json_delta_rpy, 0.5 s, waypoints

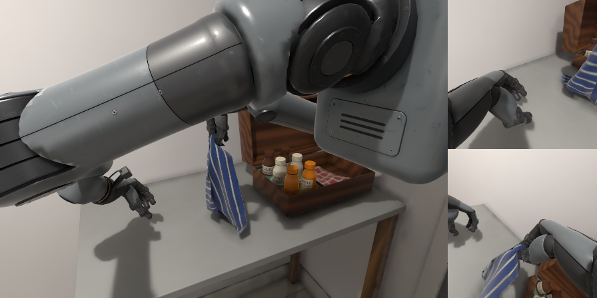R 445 104 268, 15 0 -99, 99 2 15, 0, tips 14 43 123, 24 50 125, 6 51 126, -13 48 120. L 520 287 92, -19 -49 -85, -92 38 -2, 37, tips 16 -20 123, 26 -74 125, 6 -73 124, -15 -73 121. Camera -134 461 537, 77 -50 -40, -56 -83 -3

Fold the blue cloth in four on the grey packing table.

{"right": {"position": {"x": 48.2, "y": 23.6, "z": 78.7}, "rotation": {"roll": -0.1, "pitch": -1.4, "yaw": 7.9}, "thumb": {"thumb_x": 9.1, "thumb_y": 39.9, "thumb_z": -23.6}, "index": {"index_x": -2.0, "index_y": -26.6, "index_z": -13.9}, "middle": {"middle_x": 0.0, "middle_y": -15.0, "middle_z": -8.7}, "ring": {"ring_x": 0.4, "ring_y": 0.9, "ring_z": 0.0}}, "left": {"position": {"x": 46.2, "y": -1.1, "z": 5.3}, "rotation": {"roll": -11.9, "pitch": 5.9, "yaw": -3.6}, "thumb": {"thumb_x": 0.1, "thumb_y": 0.0, "thumb_z": 0.0}, "index": {"index_x": 0.0, "index_y": 0.9, "index_z": -1.0}, "middle": {"middle_x": 0.0, "middle_y": -0.1, "middle_z": 0.0}, "ring": {"ring_x": -0.2, "ring_y": -0.1, "ring_z": 0.0}}}
